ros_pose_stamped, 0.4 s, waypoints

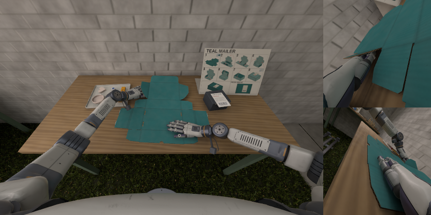R 436 -122 725, 13 34 -93, 28 89 36, 33, tips 55 106 72, 26 148 90, 3 158 95, -19 149 92, -40 125 83. L 727 165 745, 37 -13 -92, -59 73 -34, 27, tips 51 -105 76, 27 -141 100, 5 -153 102, -18 -145 97, -40 -123 85. Base. Head 0 50. Camera 123 1 1365, 65 0 -76, 0 -100 0
right_pose: {position: {x: 0.4357, y: -0.1216, z: 0.7249}, orientation: {x: 0.152, y: 0.971, z: 0.180, w: 0.037}}
right_gripper: {position: 0.0326}
right_thumb: {thumb_x: 0.0552, thumb_y: 0.1056, thumb_z: 0.0719}
right_index: {index_x: 0.0257, index_y: 0.1481, index_z: 0.0904}
right_middle: {middle_x: 0.0026, middle_y: 0.1584, middle_z: 0.0948}
right_ring: {ring_x: -0.0191, ring_y: 0.1490, ring_z: 0.0919}
right_little: {little_x: -0.0403, little_y: 0.1247, little_z: 0.0829}
left_pose: {position: {x: 0.7271, y: 0.1649, z: 0.7446}, orientation: {x: -0.343, y: 0.918, z: -0.130, w: 0.152}}
left_gripper: {position: 0.0274}
left_thumb: {thumb_x: 0.0510, thumb_y: -0.1049, thumb_z: 0.0757}
left_index: {index_x: 0.0266, index_y: -0.1415, index_z: 0.0996}
left_middle: {middle_x: 0.0046, middle_y: -0.1531, middle_z: 0.1019}
left_ring: {ring_x: -0.0175, ring_y: -0.1450, ring_z: 0.0971}
left_little: {little_x: -0.0396, little_y: -0.1231, little_z: 0.0849}
base: {forward: 0.0000, left: 0.0000, turn_left: 0.000}
head: {pan: 0.001, tilt: 0.871}

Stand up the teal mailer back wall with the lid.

right_pose: {position: {x: 0.4309, y: -0.1255, z: 0.7041}, orientation: {x: 0.135, y: 0.981, z: 0.139, w: 0.021}}
right_gripper: {position: 0.0180}
right_thumb: {thumb_x: 0.0564, thumb_y: 0.1021, thumb_z: 0.0773}
right_index: {index_x: 0.0274, index_y: 0.1368, index_z: 0.1038}
right_middle: {middle_x: 0.0043, middle_y: 0.1465, middle_z: 0.1085}
right_ring: {ring_x: -0.0175, ring_y: 0.1377, ring_z: 0.1049}
right_little: {little_x: -0.0403, little_y: 0.1206, little_z: 0.0879}
left_pose: {position: {x: 0.7348, y: 0.1512, z: 0.7708}, orientation: {x: -0.300, y: 0.936, z: -0.133, w: 0.130}}
left_gripper: {position: 0.0279}
left_thumb: {thumb_x: 0.0549, thumb_y: -0.1047, thumb_z: 0.0738}
left_index: {index_x: 0.0265, index_y: -0.1438, index_z: 0.0965}
left_middle: {middle_x: 0.0047, middle_y: -0.1533, middle_z: 0.1017}
left_ring: {ring_x: -0.0177, ring_y: -0.1452, ring_z: 0.0967}
left_little: {little_x: -0.0401, little_y: -0.1223, little_z: 0.0853}
base: {forward: 0.0000, left: -0.0006, turn_left: -0.001}
